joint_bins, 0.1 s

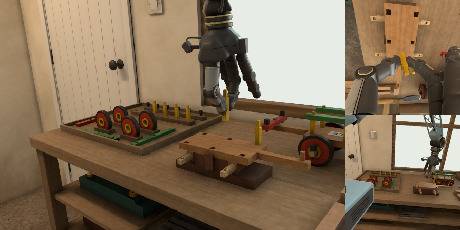R joints 32 42 -2 95 8 39 -50, 683 -386 1001, 10 2 -100, 98 18 10, 5, tips 0 -14 175, 30 102 174, 0 14 177, -30 104 173. Torso joints 603. Camera 123 -890 1181, 60 76 -26, 77 -63 -6

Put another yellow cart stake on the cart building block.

133 132 129 124 128 128 122 0 128 128 128 128 128 128 128 128 128 128 128 128 128
